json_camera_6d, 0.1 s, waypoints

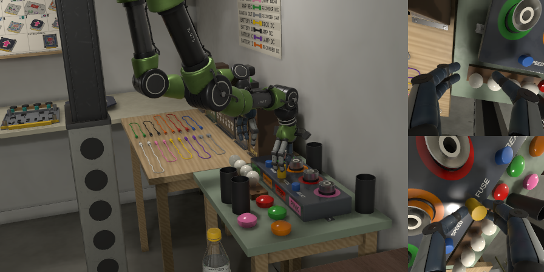R 260 102 1697, -15 99 -1, -54 -9 -84, 25, tips 0 -22 146, 12 20 147, -12 20 146. L 165 11 1889, 7 95 30, 37 26 -89, 57, tips 0 37 146, 12 -36 146, -12 -36 147. Base. Camera 713, -6 -95 -30
{"right": {"position": [0.260, 0.102, 1.697], "rotation": [0.827, 0.117, -0.549, -0.541, -0.094, -0.836], "gripper": 0.025, "thumb": [0.000, -0.022, 0.146], "index": [0.012, 0.020, 0.147], "middle": [-0.012, 0.020, 0.146]}, "left": {"position": [0.165, 0.011, 1.889], "rotation": [0.927, -0.171, 0.335, 0.370, 0.255, -0.893], "gripper": 0.057, "thumb": [0.000, 0.037, 0.146], "index": [0.012, -0.036, 0.146], "middle": [-0.012, -0.036, 0.147]}, "base": [0.000, 0.000, 0.000]}

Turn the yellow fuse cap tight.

{"right": {"position": [0.259, 0.102, 1.697], "rotation": [0.915, 0.065, -0.399, -0.394, -0.080, -0.916], "gripper": 0.033, "thumb": [0.000, -0.026, 0.145], "index": [0.012, 0.024, 0.147], "middle": [-0.012, 0.024, 0.146]}, "left": {"position": [0.165, 0.011, 1.890], "rotation": [0.927, -0.171, 0.335, 0.370, 0.256, -0.893], "gripper": 0.056, "thumb": [0.000, 0.038, 0.146], "index": [0.012, -0.036, 0.146], "middle": [-0.012, -0.036, 0.147]}, "base": [0.001, 0.000, 0.000]}
